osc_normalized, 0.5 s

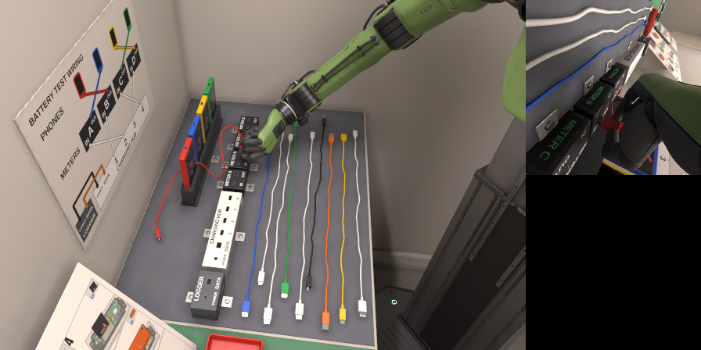R 322 -537 54, 76 -52 -39, 52 85 -11, 4, tips 18 33 106, 18 60 108, 6 45 63, -10 44 55. Base. Camera 669 215 824, -34 -60 -73, -87 49 0

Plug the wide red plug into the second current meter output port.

[-0.003, -0.001, -0.018, 0.000, 0.000, 0.000, 1.00, 0.002, 0.025, -0.014, 0.006, -0.024, -0.019, 0.000, 0.000, 0.000, 0.000, 0.000, 0.000, 0.000, 0.000, 0.000]
